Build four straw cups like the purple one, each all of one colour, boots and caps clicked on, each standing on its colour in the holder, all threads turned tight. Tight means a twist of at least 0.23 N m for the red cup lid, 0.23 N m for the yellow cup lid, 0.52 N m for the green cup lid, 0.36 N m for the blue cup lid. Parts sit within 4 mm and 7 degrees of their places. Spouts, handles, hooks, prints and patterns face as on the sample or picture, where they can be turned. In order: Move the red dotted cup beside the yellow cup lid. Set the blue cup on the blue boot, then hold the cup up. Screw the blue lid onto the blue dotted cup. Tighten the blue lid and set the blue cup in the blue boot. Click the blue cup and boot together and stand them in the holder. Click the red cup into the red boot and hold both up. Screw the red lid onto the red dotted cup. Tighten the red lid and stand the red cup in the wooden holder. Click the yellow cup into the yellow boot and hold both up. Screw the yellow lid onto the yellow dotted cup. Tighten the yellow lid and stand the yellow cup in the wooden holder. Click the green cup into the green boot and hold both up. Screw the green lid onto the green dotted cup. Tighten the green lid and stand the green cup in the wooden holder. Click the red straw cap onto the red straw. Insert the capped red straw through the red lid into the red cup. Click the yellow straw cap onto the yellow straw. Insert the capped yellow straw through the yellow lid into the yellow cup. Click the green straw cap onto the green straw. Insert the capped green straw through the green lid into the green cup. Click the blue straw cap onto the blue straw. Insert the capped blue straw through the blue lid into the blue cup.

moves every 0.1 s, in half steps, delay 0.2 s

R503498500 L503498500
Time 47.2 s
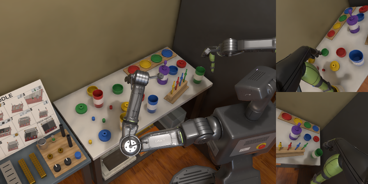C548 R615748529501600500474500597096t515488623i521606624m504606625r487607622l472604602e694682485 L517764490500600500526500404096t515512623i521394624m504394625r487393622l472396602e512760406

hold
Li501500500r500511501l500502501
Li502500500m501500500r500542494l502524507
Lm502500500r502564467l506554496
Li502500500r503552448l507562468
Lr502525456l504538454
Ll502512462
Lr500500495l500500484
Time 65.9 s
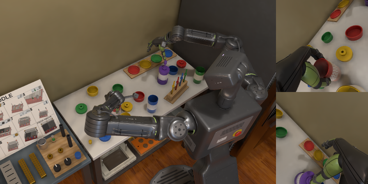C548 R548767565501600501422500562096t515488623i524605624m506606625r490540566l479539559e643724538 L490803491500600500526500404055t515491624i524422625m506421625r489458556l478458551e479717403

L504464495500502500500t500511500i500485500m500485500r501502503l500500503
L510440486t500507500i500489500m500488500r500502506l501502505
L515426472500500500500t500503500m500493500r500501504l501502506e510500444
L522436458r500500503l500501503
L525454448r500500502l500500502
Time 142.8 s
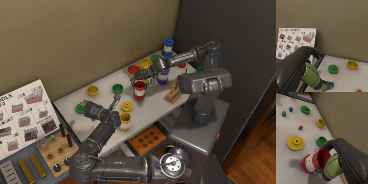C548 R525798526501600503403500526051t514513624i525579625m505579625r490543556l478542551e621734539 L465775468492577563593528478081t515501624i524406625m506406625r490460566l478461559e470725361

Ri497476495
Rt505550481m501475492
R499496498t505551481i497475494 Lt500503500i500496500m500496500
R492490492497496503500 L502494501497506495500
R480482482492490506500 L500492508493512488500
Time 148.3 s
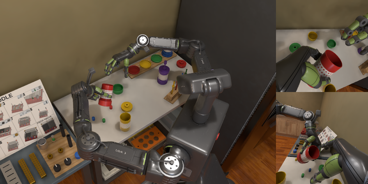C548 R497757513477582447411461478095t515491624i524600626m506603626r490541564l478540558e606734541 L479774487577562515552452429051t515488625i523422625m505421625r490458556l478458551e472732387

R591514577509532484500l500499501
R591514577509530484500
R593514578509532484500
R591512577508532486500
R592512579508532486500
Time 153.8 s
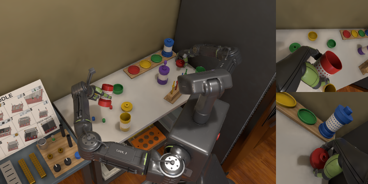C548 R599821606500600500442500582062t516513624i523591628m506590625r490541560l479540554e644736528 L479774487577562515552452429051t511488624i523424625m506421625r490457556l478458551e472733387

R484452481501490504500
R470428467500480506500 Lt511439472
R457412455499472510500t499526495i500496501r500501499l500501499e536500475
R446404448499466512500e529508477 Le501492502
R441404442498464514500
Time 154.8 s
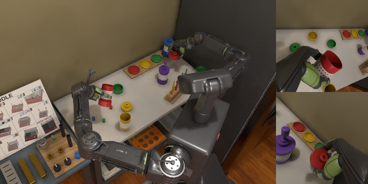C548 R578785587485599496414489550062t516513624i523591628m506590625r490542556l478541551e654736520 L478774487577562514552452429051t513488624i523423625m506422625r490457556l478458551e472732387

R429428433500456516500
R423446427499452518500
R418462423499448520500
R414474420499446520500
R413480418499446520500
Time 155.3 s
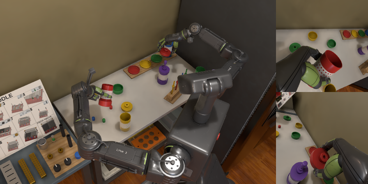C548 R558767569474596487404476512062t516513624i523591628m506590625r490542556l478541551e648736526 L479774487577562514552452429051t515488625i523423625m505422625r490457556l478458551e472732387

R411482417499446520500
R410484419499446518500
R411484417499446518500
R411484417499446520500
R411482417499446520500e392488530
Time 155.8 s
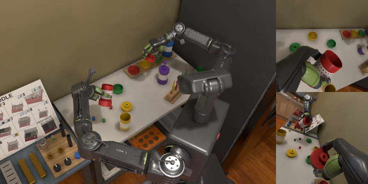C548 R534762548468590471416459465062t516513624i523591628m506590625r490542556l478541551e630734536 L479774487577562514552452429051t515488625i523423625m505422625r490457556l478458551e472732387

R410482419499446520500e383494526
R409482417499446520500e370514518 Le501500504
R409486417499446520500e359536507 Le500500506
R409484417499446520500t499525495r499501499l500501500e345548490
R409484417499446520500e338550470
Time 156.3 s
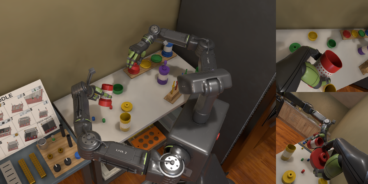C548 R509758525471584454452446431062t516513624i523591628m506590625r490542556l478541551e598736541 L478774487577562515552452429051t515488625i523423625m505422625r490457556l478458551e472731387

R411486417501446519500e332538447
R421492420500452516500e346518434
R435502426501462513500
R457508445501476511500
R479512465500490506500
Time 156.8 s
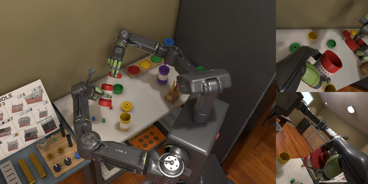C548 R486755504482579441498440420062t515513624i523591628m506590625r489543556l478542551e558743529 L478774487577562514552452429051t515488625i523423625m505422625r490457556l478458551e472731387

R495510482
R502504492500500500500
hold
hold
hold
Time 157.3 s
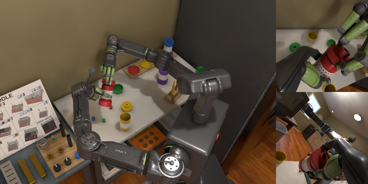C548 R482758498484579440507441420062t515513624i523591628m506590625r489543556l478542551e554744525 L479774487577562515552452429051t515488625i523423625m505422625r490457556l478458551e472731387

R499502498499498498500
R497508497497496497500
R496514493497496497500
R497516489496498499500
R499514487
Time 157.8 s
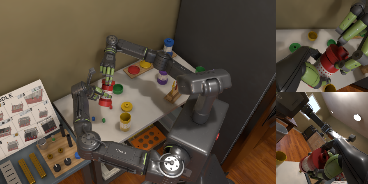C548 R481759498486578439508439421062t515513624i523591628m506590625r489543556l478542551e551745523 L478774487577562515552452429051t515488625i523423625m505422625r490457556l478458551e472731387

R501508488499504498500
R505504491498518485500 L503496497500492506500
R505502495494538469500 L503494497502482515500
R507500496491560452500e580542541 L503492497504472524500
R508498494489580437500 L505494495507464529500
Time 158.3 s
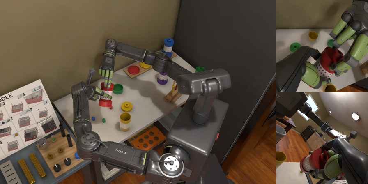C548 R480762496487577438496437423062t514513624i523591628m506590625r489543556l478542551e557749527 L478774487575564517556453431051t514488624i523423625m505422626r490457556l478458551e472729384

R508496494488588432500t503526496 L505492495506462531500
R507498491485586434500 L506494493507462529500
R504498493486578440500 L504494495505466526500t508439472
R502496492488568447500 L502496494504470524500
R500496492491564450500 L501496496504470522500
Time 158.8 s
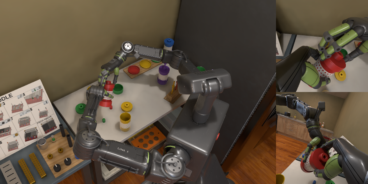C548 R482762495487578438414460468062t515513624i523591628m506590625r489543556l478542551e582748538 L479774487544579542585477453051t514488624i523423625m505422626r490457556l478458551e474712380

R500498492491562450500e514426510 L501498496505472520500
R500496492491562452500 L501496496504472522500
R502496492491562450500 L504496495504472522500
R500492492490566447500 L503494497504470524500
R498496491491570443500 L503498497504468524500e508512548
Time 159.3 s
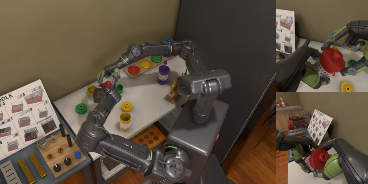C548 R482762494487578438402499519062t515513625i523591628m506590625r489543556l478542551e585730540 L478774487519583552596495473051t513488624i523423625m505422626r490457556l478458551e477707385

R496496493490576437500 L503498497505464528500e502534552
R496496493488582432500 L503498497506462531500e506552562
R496498493486586430500 L505502497506460531500e512558568
R496496493487588428500 L507500498506460531500e518566571
R496494493489580435500 L507498498505462528500
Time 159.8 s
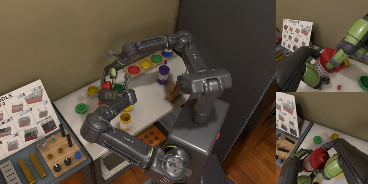C548 R481761494488578438450548571062t515513625i523591628m506590625r489543556l478542551e570714532 L478774486482580557598519504051t513488624i523423625m505422626r490457556l478458551e479715399

R498498491490564445500 L507500498504468524500e522548554
R500498492493542465500 L505500497502480515500
R500496492496518484500 L503500497500490506500
hold
hold
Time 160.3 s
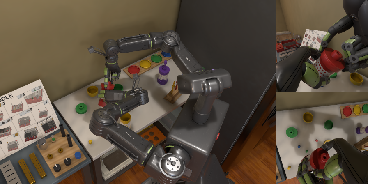C548 R480761494488578439521562576062t515513625i523591628m506590625r489543556l478542551e555709522 L478773487453571552588537529051t513488624i523423625m505422626r490457556l478458551e483725410

Rt503526495
R500498494t502519497i499497500m500483498
R499496496t501507500i500499500m500494500
R501494498499494502500t499499500i500501500m500501500 L501500498498500499500
R503494497503480513500t499497500i500503500m500503500 L501498496498508493500
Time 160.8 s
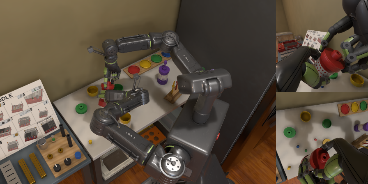C548 R480761494488578439521562575063t515513625i523591628m506590625r489543556l478542551e555709522 L478773486452571552588538529051t513488624i523423625m505422626r490457556l478458551e483725410

R504494495506464531500t499495500m500504500e535500524 L499498496497516487500
R505496495509440550500t499484499i500507498m501506500r500498504l501498503 L495498495496526478500
R507498498511422563500t500487500i500509498r500499504l500499502 L495496496493534471500
R506500500514412568500t500492500i501512497m501502500r500498507l501498505 L495496496494538469500
R506498500514412568500m500498500r500500504e581554545 L494496498494538469500e471494426
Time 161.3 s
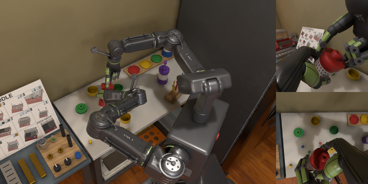C548 R481761494488578439477558578079t514502625i523597627m506596626r490542558l478541553e567713531 L478774487469577555595527515051t514488624i523423625m505422626r490457556l478458551e478723400

R506500500513418566500i500503499 L492498498495536472500
R504500501511424563500i500497501r500500502l500500502 L494496498495534474500
R504500501511428559500i500494501r500500502 L497496497495532474500
R502502501510432555500i500492501m500499500r500500502l500500502e522586510 L496498499496530476500e491502464
R501502502510436553500i500492500r500500502e504610499 L496498499496530476500
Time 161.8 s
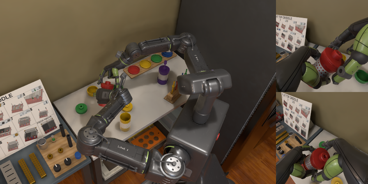C548 R482761494488578439407512535087t514498625i524604625m506596626r490541563l478539557e585729539 L478774487510584554598501481051t514488624i523423625m505422626r490457556l478458551e472723383

R501502502510434553500e485618487 L496498499496530476500
R499502502510432553500r500499501l501500501 L496498499496530476500
R500504500512428555500 L499500498496532476500
R500500500512424561500 L498494499497532474500
R498502499511420565500 L498498499495534472500
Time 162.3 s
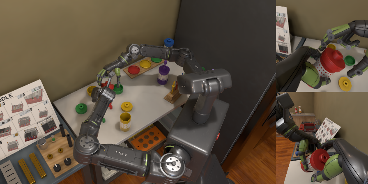C548 R482762495488578439410465474082t514498625i524594625m506595626r490541566l478539559e580753536 L478774487542580543587478456051t514488624i523423625m505422626r490457556l478458551e471725378

R496502499512416568500 L498498501495538472500
R494500498514416568500 L498500499495540472500
R497498495513426560500 L502500501497534474500
R500496494511442544500 L502498499497526481500
R504496495508468523500 L505496497498514491500
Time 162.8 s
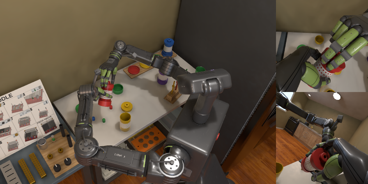C548 R480763496487576437490435424082t515498625i524594625m506595626r490540566l479539559e555755523 L478774487574565519558455432051t514488624i523423625m505422626r490457556l478458551e471735385

L505496497501504498500
hold
R502496499502500501500
hold
R501498496
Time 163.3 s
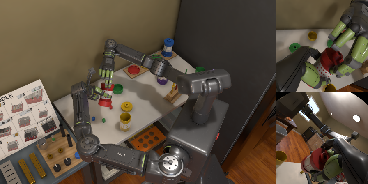C548 R481762496488577437507438422082t515498625i524594625m506595626r490540566l479539559e549752520 L479774487577562514551452429051t514488624i523423625m505422626r490457556l478458551e472737387

L501498496
hold
hold
R500494492t500505500i500493500m500493500 Lt506442474i498531490m501529489
R495492486500498500500t500510500i500488500m500488500 Lt504447480i498527492m501526491
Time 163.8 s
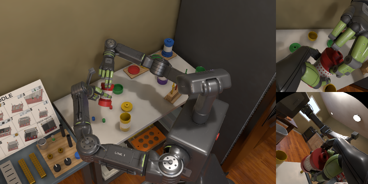C548 R480762496487577438508438422082t515498625i524594625m506595626r490540566l479539559e549752520 L478774487577562514552452429051t514488624i523423625m505422626r490457556l478458551e472737387

R497492487t500510500i500488500m500488500 Lt504452483i498525493m500523492
R500496492501504498500t500509500i500502500m500488500 Lt504455486i497523494m498522493
R502498499498522485500t500498500i500499500m500500499 L503496497500492506500t504457488i497522495m499521494
R504498499494540469500t501511500i499493500m500495499r500500499l500500499e551528533 L503496497502482515500t505459488i497521495m499520494e494478476
R504496499491562452500t502525497i499485499m499488497r500500497l500500497 L504496495504472522500t505460489
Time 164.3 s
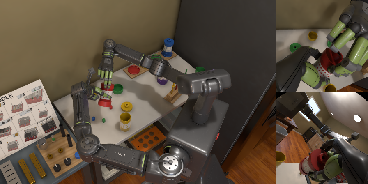C548 R479762494488577438500437422065t514506625i524588625m507585626r490540566l479539559e551753521 L478774487576563516554453430051t512488624i524423625m507421626r490457556l478458551e472736386

R503496497488578439500t503535494i498482498m499484496l501500497 L504496493505464528500t506461490i498520496
R503496497486586432500t504534494r500500497e604506552 L505496491506462531500i498519496m499519495
R503496497485586434500t505536493i498481498m500482496r500500497l501501498 L504496493506462531500
R501494496488580439500l501500498 L504498495505464526500t506462491m499518495
R499494498488572445500r500500497l500500498 L503498497504468524500
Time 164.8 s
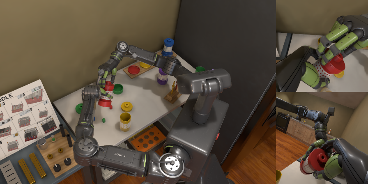C548 R480762494488578439424453455060t513508625i524585625m505583625r490540562l479539556e575756534 L478774487550577539582473449052t513489624i523423625m508421626r490457556l478458551e471724378

R499494496489568449500r500501497l500500498e533426524 L501500496504470522500i498518496
R499494496489566449500e524404519 L504500495504470522500
R501494496489566449500t506536494r500501497l500501498 L505500495504470522500
R501494498489566449500e488428499 L505498497504470524500
R501496496488570445500 L505502497504470524500
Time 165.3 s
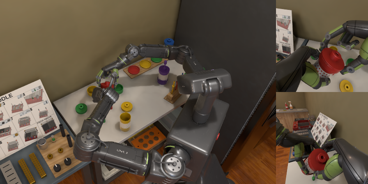C548 R480762494488578439401492510060t513508625i524584625m506583625r490541559l479540553e583737539 L478773487523583551595492470052t514489624i523423625m507421626r490457556l478458551e472719381

R499494496487574440500t506536493m500483497r500501499l500501499 L505500497503468526500
R499494496487580434500 L505500497505464528500
R500496494486586430500 L507502498506462531500e520530570
R500496492485588427500r500501499 L509502498505462533500e521554572
R498496491484586429500 L508502500504462530500t499463491e531550577
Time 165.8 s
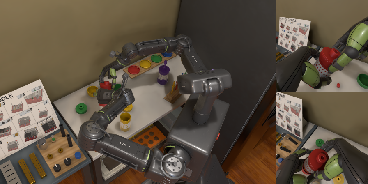C548 R480762495488578439448547571060t513508625i524585625m505583625r490542556l478541551e570722534 L477773487483580557598519504052t518489624i523422625m507422626r490457556l478458551e476721395

R500496492487574440500e424470446 L508502500503466526500e529534568
R502496492491558452500t509535493e440480454 L508502500502474521500e527530551
R502496494493534471500 L507498498503484513500e517520530
Rt514535494m500482496
hold
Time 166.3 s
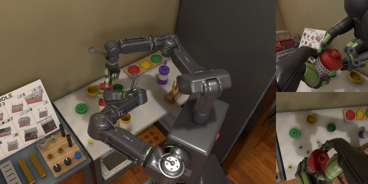C548 R480762494488579439518562577060t508509624i525584625m506583625r490543556l478541551e555714523 L478773487454572552589536528049t515486624i523423625m507422626r490457556l478458551e482730409

Rt515536494
R499498496497504495500
R499500496497512489500t515536493m499482496
R499500496494520484500
R499500496495516488500t516536493
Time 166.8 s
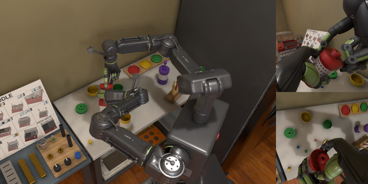C548 R480762494489579439524561575060t510508624i525584625m506583625r490543556l478541551e553714522 L477773487453572552588537529049t515486624i523423625m507422626r490457556l478458551e482730409

hold
R501498496497504497500
Rt519536493i496481498
R499498496497504497500 Lt501467492i499519496m499518494
Lt501470493i499517497m499517495
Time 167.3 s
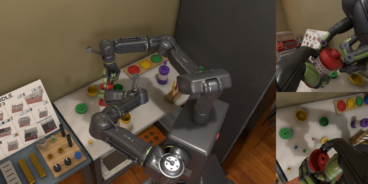C548 R480762494489579439531561573060t509509624i525584625m506583625r490543556l478541551e552714521 L478773487454572552589536529048t515486624i523423625m507422626r490456556l478458551e482730409

Rt520536492i496481497 Lt500486498i499508499m499508498
R499500496497502497500 L504498495499496504500t500501500i499499500m500499500e504516507
Lt500502500i499497500m500497500e504520507
R499498496497504497500 L503498497501498502500t500504500i500496500m501495500
Rt502536493m500486497 L506494493t500510500i500489499m500488499r500501502l500501501
